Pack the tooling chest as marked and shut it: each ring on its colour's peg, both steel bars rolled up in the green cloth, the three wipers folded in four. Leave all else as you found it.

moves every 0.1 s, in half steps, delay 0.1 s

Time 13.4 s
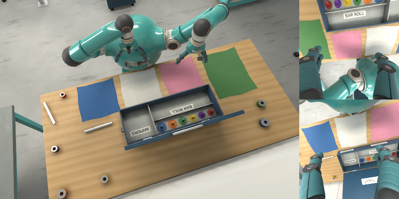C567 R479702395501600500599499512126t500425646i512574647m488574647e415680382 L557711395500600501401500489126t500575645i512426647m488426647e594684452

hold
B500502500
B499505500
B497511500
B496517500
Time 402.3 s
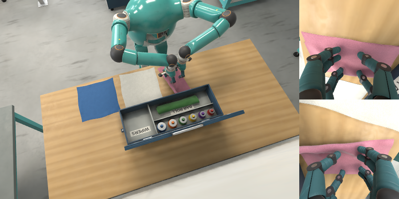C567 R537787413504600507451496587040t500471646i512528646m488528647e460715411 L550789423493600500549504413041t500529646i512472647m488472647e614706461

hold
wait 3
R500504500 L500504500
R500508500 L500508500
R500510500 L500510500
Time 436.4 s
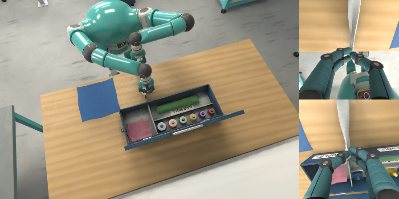C567 R499759376502600501597498523000t500493646i512507648m488507647e428705404 L486761425502600500403502477000t500511644i512498646m488498646e554702452

R503490501 L503490501
R502496499
hold
hold
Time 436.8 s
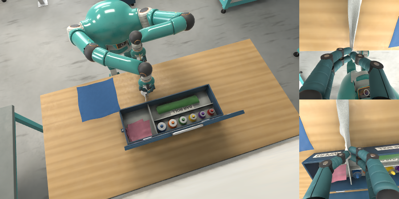C567 R499757376502600501597498523000t500493646i512507648m488507647e429705405 L487759425502600500403502477000t500511644i512498646m488498646e554702453

hold
hold
hold
hold
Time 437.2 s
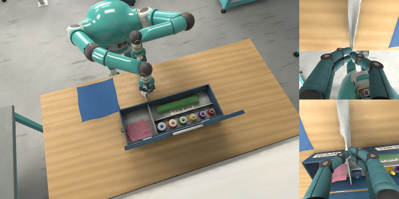C567 R499757376502600501597498523000t500493646i512507648m488507647e429705405 L487759425502600500403502477000t500511644i512498646m488498646e554702453

hold
hold
hold
hold
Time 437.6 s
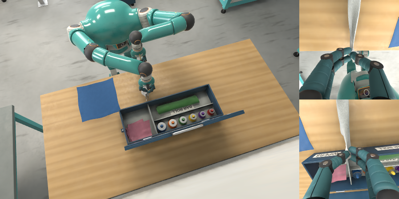C567 R499757376502600501597498523000t500493646i512507648m488507647e429705405 L487759425502600500403502477000t500511644i512498646m488498646e554702453

hold
hold
hold
hold
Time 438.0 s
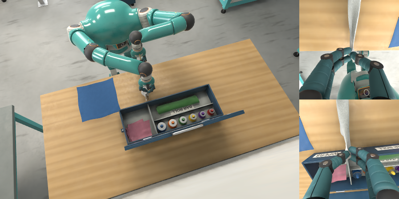C567 R499757376502600501597498523000t500493646i512507648m488507647e429705405 L487759425502600500403502477000t500511644i512498646m488498646e554702453

hold
hold
hold
hold
hold
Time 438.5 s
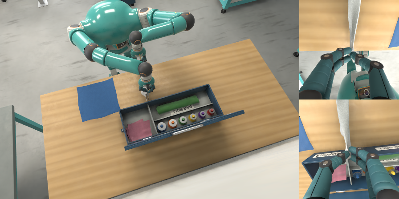C567 R499757376502600501597498523000t500493646i512507648m488507647e429705405 L487759425502600500403502477000t500511644i512498646m488498646e554702453

hold
R499502498 Le499494503
R493508497501500497500 L494506499501500497500
R488514496499500496500 L489514498502500496500
R481524493501500494500 L480524494503500493500
R476530492503500491500 L476530492502500492500
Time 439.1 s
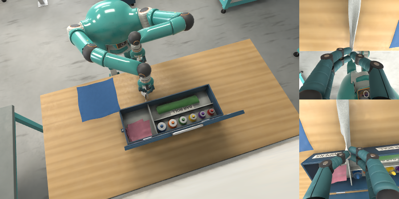C567 R498759376504600501597496523000t500493646i512507648m488507647e426704404 L486760425504600501403504478000t500511644i512498646m488498646e552701452

R471532493504500488500 L471532493502500489500
R470528491505500485500 L468530492504500488500
R468528492505500485500 L468528492505500485500
R468528492506500487500 L468528492505500485500
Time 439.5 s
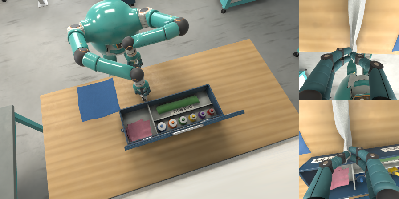C567 R492766374513599503596486522000t500493646i512507648m488507647e412705396 L479768423513599504403514478000t500511644i512498646m488498646e541702440

R468528492506500487500 L468526492503500486500
R470528491505500485500 L468528492503500486500e442500466
R467528490503500486500 L467528490504500488500e441502469
R467526490503500486500 L467526490504500488500
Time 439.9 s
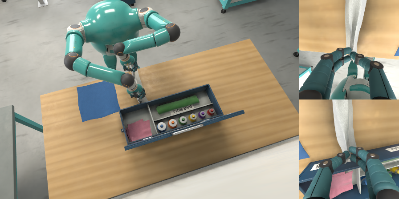C567 R486771372522597506595477522000t500493646i512507648m488507647e402707392 L474773421523597507405524478000t500511644i512498646m488498646e531702434

R467528490506500487500 L468526492503500486500
R468526492506500487500 L468526492503500486500
R468526492505500485500 L467526490504500488500
R467526490505500485500 L467526490503500486500
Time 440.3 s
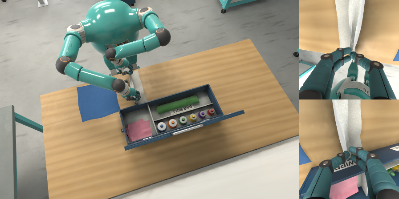C567 R479777370533594510591465521000t500494646i512507648m488507647e388712389 L466779419533594510409535479000t500511644i512498646m488498646e515706427

R466524491504500488500 L466524491503500486500
R465524490503500486500 L466524491503500486500
R465522490505500485500 L466522491506500487500
R466520491506500487500 L465520490504500488500
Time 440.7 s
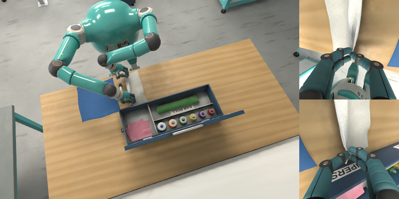C567 R471783368543589512587455519000t500494646i512507648m488507647e376718388 L459784417543589513413545480000t500511644i512498646m488498646e501710423

R473516492504500488500 L471516493502500489500
R480512494502500492500 L481512496502500492500
R489506498 L489506498
hold
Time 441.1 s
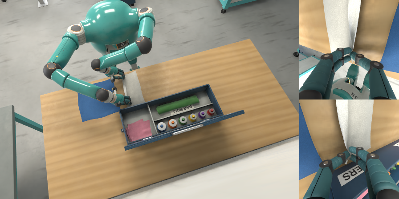C567 R466786366550586514584449518000t500494646i512507648m488507647e370721388 L454787415549586515416552481000t500511644i512498646m488498646e493713422

hold
hold
R497502499t500515492 L497500499m500507496
R496500498t500508495i500493496m500494496 L496500498t500495498i500502498m500501498
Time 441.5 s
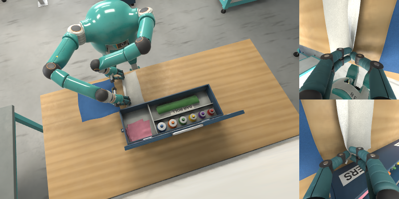C567 R466786366549586514584449518000t500494646i512507648m488507647e370721388 L453787415549586515416551481000t500511644i512498646m488498646e493713422

R496500498t500495498i500504498m500505498 Lt500504500i500491500m500490500
Rt500486499i500512499m500512499 Lt500510502i500483501m500483501
R500500500502500499500t500485500i500514500m500513500 L498500501t500512502i500483501m500483501
Lt500508501i500488501m500488501
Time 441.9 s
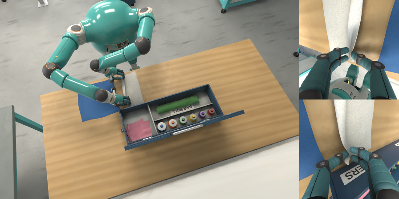C567 R465786366550586515584448518014t500484645i512515646m488515646e369721388 L453787415549586515416551481016t500518645i512485646m488485646e493713422

Rt500495500i500505500 Lt500503500
R500500500t500499500i500501500 Lm500498500
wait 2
R492492498498500501500 L493492497
R485482495498500504500 L487484494499500503500
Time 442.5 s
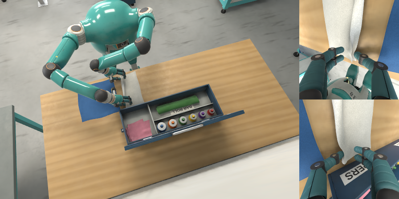C567 R465786366550585515584448518024t500479645i512520647m488520646e369721388 L453787415549586515416551481024t500521645i512480647m488480646e492713422

R485470495497500509500 L486470497497500509500
R493462497497500517500 L494460499494500516500
R508454502494498523500 L506454501494500523500
R519452504493498529500e562446507 L518454505493500529500e575462515
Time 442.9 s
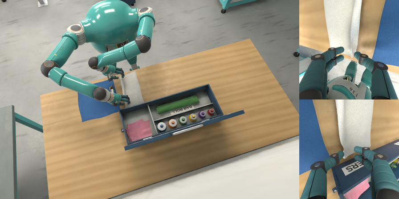C567 R463780365544589513587454519024t500479645i512520647m488520646e370717389 L450781414544589513413545480024t500521645i512480647m488480646e495710423

R526454507492500532500 L526454507491500530500
R532458508491500530500 L533460510493500529500
R541470511492500527500 L541470511493500526500
R548478514492500524500 L547480512494500523500
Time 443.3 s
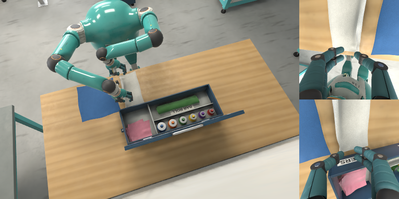C567 R468770367521597507595478522024t500479645i512520647m488521646e389705391 L456771416521598506405522478024t500521645i512480647m488480646e518702429

R550486515493500522500 L550486515494500520500
R551490512493500519500 L550490515496500519500
R543494510495500515500 L541494511497500517500
R529494507496500512500 L529496507498500511500
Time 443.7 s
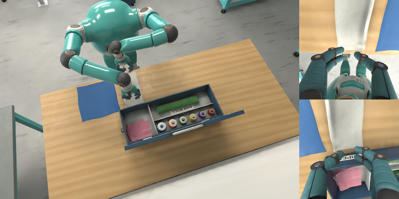C567 R479767370506600502597494523024t500479645i512520647m488521646e406703395 L466768419506600501403506477024t500521645i512480647m488480646e536704436

R514498503 L515498505
R504500502
L499500498500500500500
hold
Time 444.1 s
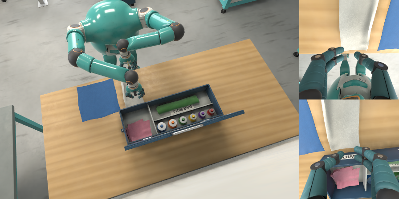C567 R481767371502600501597498523024t500479645i512520647m488521646e410703396 L469768420502600501403502477024t500521645i512480647m488480646e539704438

hold
hold
R496500501500494500500t500492500i500508500m500507500 L502500499500494500500t500508500i500492500m500492500
R491500501500486500500 L506500498500486500500
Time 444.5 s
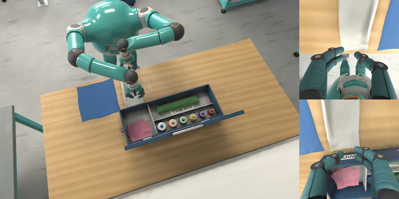C567 R481767371502600500597498523024t500479645i512520647m488521646e410703396 L469768420502600500403502477025t500521645i512480647m488480646e539704438

R488500503499476498500 L509500496501476502500
R484502505499470498500 L509502496503470501500m500497500e505492508
R483502507499468498500 L511502495503468501500
R482502505499468498500m500501500 L510500493501468502500
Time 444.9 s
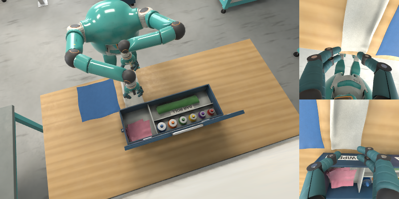C567 R478767372503600500590497544039t500471645i512528647m488527646e405703395 L471768419501600502410502456040t500529645i512472647m488472647e541703440

R482502505502466499500 L511502495501466502500
R483502504502466499500 L511502495501466502500
R483502504499468498500 L511502495501468502500
R482500505499468498500 L511500495503468501500
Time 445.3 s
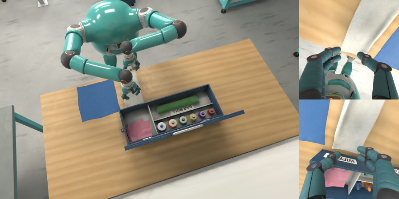C567 R474767373504600500576496564040t500471645i512528647m488528646e400703393 L473769418499600503424502436040t500529645i512472647m488472647e543703441

R483502507500468500500 L511502495503468501500
R483502507500468500500 L510502493500468500500
R484502505499466498500 L510502493500466500500e505492508
R484502505499466498500 L508502495501466502500e507492510
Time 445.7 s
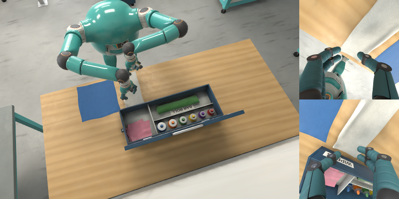C567 R470767374505600501558497581040t500471645i512528647m488528646e395704392 L475769416498600504442502419040t500529645i512472647m488472647e544703443

R487504509501468497500 L507502493501468502500e504496507
R487504509501468497500 L508502490503468501500e506498506
R488502510499468498500 L507504488503468501500
R487504513500468500500 L506506487501468502500
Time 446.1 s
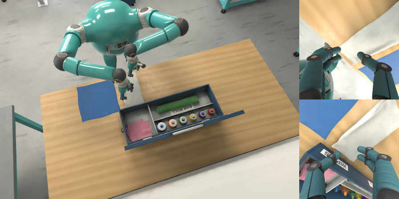C567 R467768376506600501537496593040t500471645i512528647m488528646e391705391 L477770415497600505463504407040t500529645i512472647m488472647e545702444

R486506519500468500500 L507506481500468500500
R485510524500466500500 L506508477500468500500
R487510528502468499500 L504510473498468501500
R492510532502468499500e488498500 L502512470499468503500
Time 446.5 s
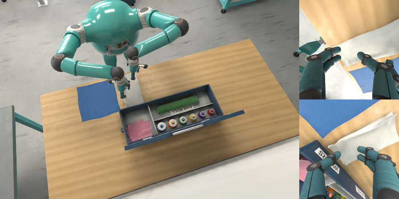C567 R465770380506600503515497599040t500471645i512528647m488528646e388706391 L478771411495600505484504401040t500529645i512472647m488472647e545703444

R493512533502468499500 L501512468499468503500
R494512535499468498500 L500512467500466500500
R493512533499468498500 L500512467500468500500
R493510533502468499500 L500512467498470501500
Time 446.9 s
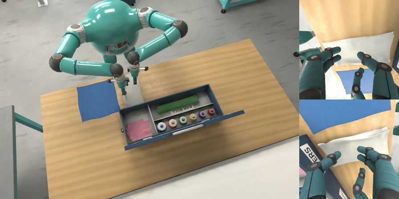C567 R463772387506600504491497600040t500471645i512528647m488528646e385706391 L478774403493600503509504400040t500529645i512472647m488472647e544704442

R496510527502474499500 L500510474498474501500
R498508518500482500500 L500506481500480500500
R498504511500490500500 L501502490500490500500
hold
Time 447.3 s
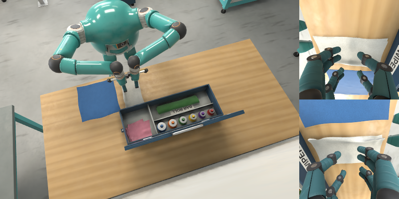C567 R462774392506600505474497597040t500471645i512528647m488528646e384707390 L478776398493600502526504403040t500529645i512472647m488472647e542705440

hold
hold
R501508497 L500508500
R501518497 L500518500e499502498
R501530497 L500530500e498504497
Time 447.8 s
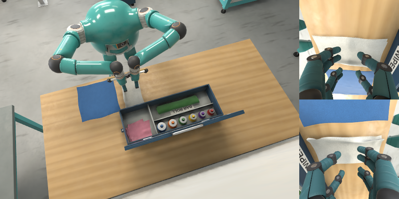C567 R462775392506600505474497596040t500471645i512528647m488528646e384709390 L478777398493600502526504404040t500529645i512472647m488472647e542705440

R499538496 L500538500
R499542496 L498542501
R499540496 L500540500
R501532497 L500532500
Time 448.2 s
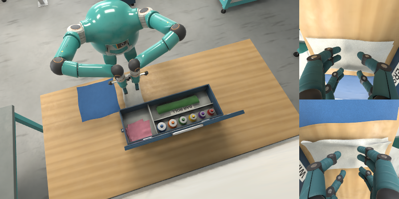C567 R462783391506600505474497596040t500471645i512528647m488528646e385713388 L478785398493600502526504403040t500529645i512472647m488472647e542708438

R502522499 L500524500
R500512500
L500504500
hold
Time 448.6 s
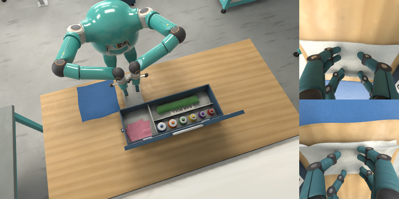C567 R462787391506600505474497596040t500471645i512528647m488528646e385714388 L478789398493600502526504404040t500529645i512472647m488472647e542710437

R500500500
hold
R500504500 L500502500
R500506500 L500506500
R500506500 L500508500
R500506500 L500506500
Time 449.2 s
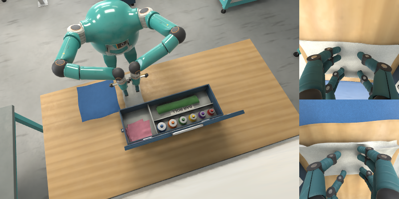C567 R462788391506600505474497596040t500471645i512528647m488528646e385715388 L478790398493600502526504404040t500529645i512472647m488472647e542710437

R500508500 L500506500
R500506500 L500506500
R500504500
hold
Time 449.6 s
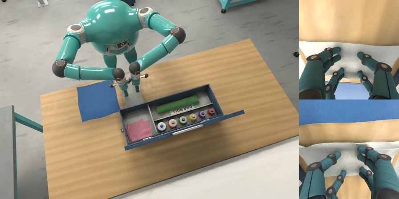C567 R462789391506600505474497596039t500471645i512528647m488528646e385715388 L478791398493600502526504403040t500529645i512472646m488472647e542711437

hold
Rt500504500i500495500m500495500 Lt500496500i500505500m500505500
hold
Rt500504500i500495500 Lt500496500
Rt500504500i500495500m500495500 Lt500496500i500504500m500505500
Rt500504500i500495500m500495500 Lt500496500i500504500m500505500
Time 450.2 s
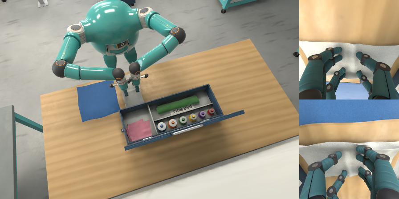C567 R462789391506600505474497596032t500474645i512524647m488523646e385715388 L478791398493600502526504404033t500526645i512475646m488477646e542711437

Rt500504500i500495500 Lt500496500i500504500m500505500
Rt500504500i500495500m500495500 Lt500496500i500504500m500505500
Rt500504500i500495500m500495500 Lt500496500i500504500m500505500
Rt500504500i500495500m500495500 Lt500496500m500505500
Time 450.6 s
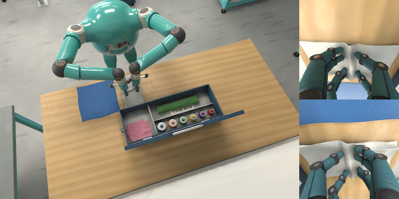C567 R462789391506600505474497596023t500479645i512519647m488518646e385715388 L478791398493600502526504404024t500521645i512479646m488482647e542711437

Rt500504500i500495500m500495500 Lt500496500i500504500m500505500
Rt500504500i500495500m500495500 Lt500496500m500505500
Rt500504500i500495500m500495500 Lt500496500i500504501m500505500
Rt500504500i500495500m500495500 Lt500496500m500505500
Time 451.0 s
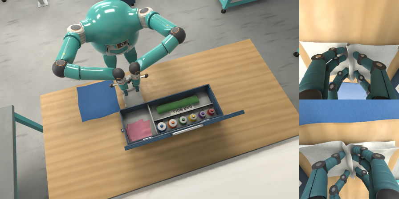C567 R462789391506600505474497596013t500483645i512514646m488513647e385715388 L478791398493600502526503404014t500517645i512483646m488488647e542711437

Rt500504500i500495500m500495500 Lt500496500i500504500m500505500
Rt500504500i500495500m500495500 Lt500496500i500505500m500505500
Rt500504500i500495500m500495500 Lt500496500m500505500
Rt500505500i500495500m500494500 Lt500496500i500504500m500505500
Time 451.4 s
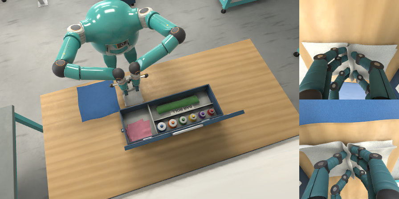C567 R462789391506600505474497596005t500486646i512510647m488508647e386715388 L478791398493600502526504404006t500512645i512486646m488493647e542711437

R499504498t500505500i500495500m500494500 Lt500495500i500504500m500506500
Rt500506500i500495500m500493500 L502506499t500495500i500505500
Rt500501499i500494500m500497499 Lt500499499m500505499
Rt500504498i500496499m500496498 Li500505500m500503499
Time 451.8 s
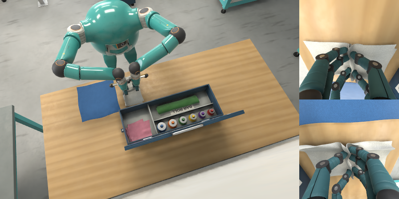C567 R462789391506600505474497596001t500487647i512506647m488506648e385715388 L478790398493600501526503403002t500511646i512489647m488495648e542711437

Rt500510496i500494497m500492496 Lt500499499i500505500
Rt500515494i500491495m500489495 L502506499i500505500
Rt500518493i500489495m500486494 Lt500499500i500501500m500503499
Lt500493497i500504498m500507497
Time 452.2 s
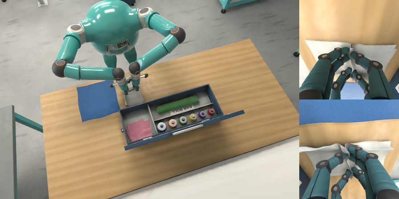C567 R462789391506600505474497596000t500488646i512504647m488505647e385715388 L478790398493600502526503403001t500513646i512492647m488496648e542711437

Ri500490495 Lt500488495i500508496m500511495
Lt500485493i500510495m500513494
hold
Rt500516492
Li500508497
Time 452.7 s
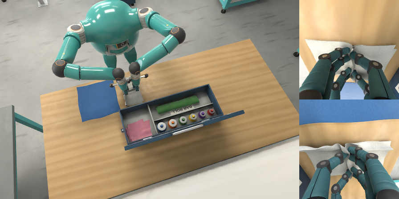C567 R462789391506600505473497596000t500489646i512504646m488505648e385715388 L478791398492600501526503403000t500511645i512495646m488498647e542711437

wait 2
R499498498 L503496501
R499486498 L501486502
R499472498 L501474502
R499462498e498474508 L501462502
R498458501 L501458502
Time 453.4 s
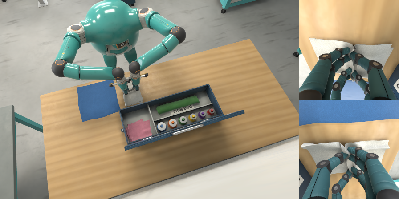C567 R462786391506600505474497596000t500489646i512504646m488504648e385714388 L478788398492600502526503403000t500511645i512495646m488498647e542710437

R498460504 L499460503
R497460502 L498460504
R497460502 L498458504
R498460504 L499458506500498500500
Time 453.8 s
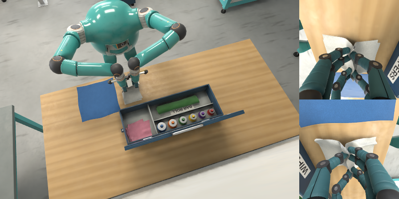C567 R462776392506600505473497596000t500489646i512504646m488504648e384708390 L478778399492600502526503403000t500511645i512495646m488498647e542705440

R496460505 L497460507
R496458505500498500500 L498460508
R494460506 L497460509e496476512
R495460511 L495460511
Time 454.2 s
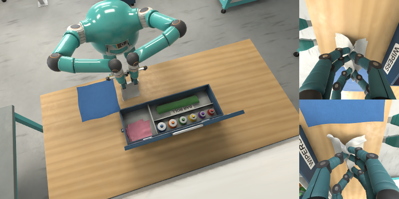C567 R461767393506600505473497596000t500489646i512504646m488504648e382704392 L477769400492600501527503404000t500511645i512495646m488498647e542700442

R493462512 L494462513
R489466517 L492466517500498500500
R487468520501498502500 L489470524
R486472526 L485474529
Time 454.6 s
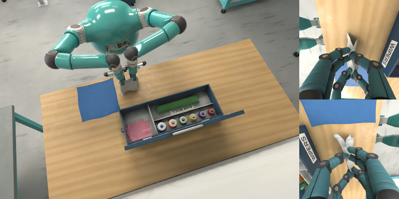C567 R459759396506600505472497596000t500489646i512504646m488504648e381701394 L475761403492600501527503404000t500511645i512495646m488498647e541696444

R484478527 L485476529500498500500
R487484523 L488482525
R489488517500498500500 L490488518
R496494508 L497494509
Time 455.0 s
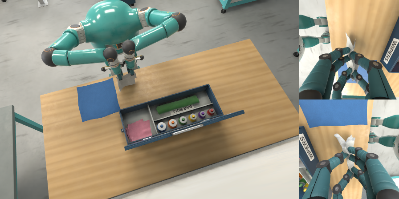C567 R457755401506600505472496596000t500489646i512504646m488504648e379699395 L472756408492600501528503404000t500511645i512495646m488498647e541694446

hold
hold
hold
hold
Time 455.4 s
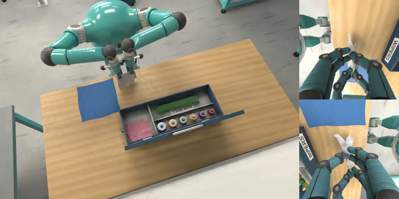C567 R456754402506600505471496596000t500489646i512504646m488504648e378698395 L472755410492600501528503404000t500511645i512495646m488498647e541694446

hold
hold
hold
hold
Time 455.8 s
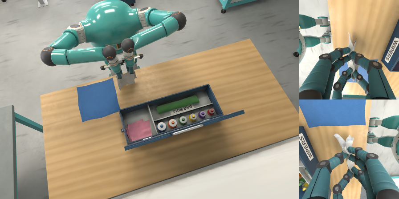C567 R456754402506600506471496596000t500489646i512504646m488504648e378698395 L472755410492600501528503404000t500511645i512495646m488498647e541694446

hold
hold
B501500500
B510499500
B524498500
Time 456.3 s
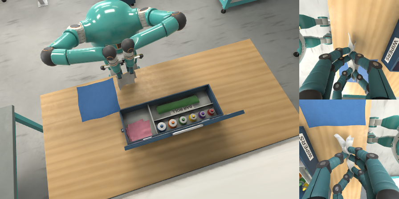C567 R456753402506600505471497596000t500489646i512504646m488504648e378698394 L472755409492600500528503404000t500511645i512495646m488498647e541694445

R500504493 B539497500
B550497499
R501504494 B553497499
B549497500
